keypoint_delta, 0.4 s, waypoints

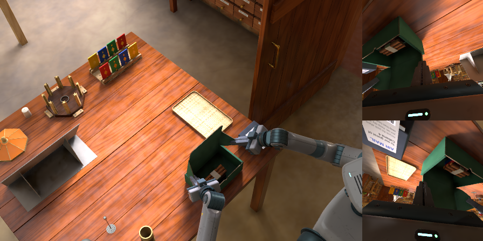R 149 1687 1007, -68 65 34, -40 5 -91, 2. L -41 1687 822, -32 65 69, -93 -5 -37, 2. Base. Camera 1848, -5 83 56, 100 6 0

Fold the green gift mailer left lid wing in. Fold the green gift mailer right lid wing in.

R485522449520477547515475561 L552522513452478481438476487
